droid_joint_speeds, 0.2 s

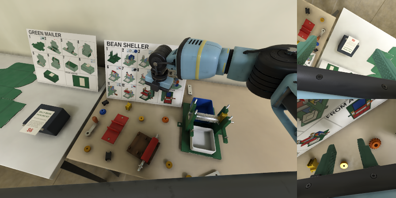R joints 113 15 -104 74 -86 77 90, 564 -68 889, -1 0 -100, -52 -86 0, 42. L joints 41 123 14 118 135 -101 31, 291 391 1231, 0 0 -100, 0 100 0, 110. Torso joints 437. Base. Head -3 50. Camera 173 -4 1344, 64 -3 -77, -5 -100 0

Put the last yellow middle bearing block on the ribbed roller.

[0.00, 0.00, 0.00, 0.01, 0.00, 0.00, 0.01, 0.62, 0.02, -0.01, -0.01, 0.00, -0.01, -0.01, 0.00, 0.00, 0.000, 0.000, 0.001, 0.18, 0.00, 0.00]
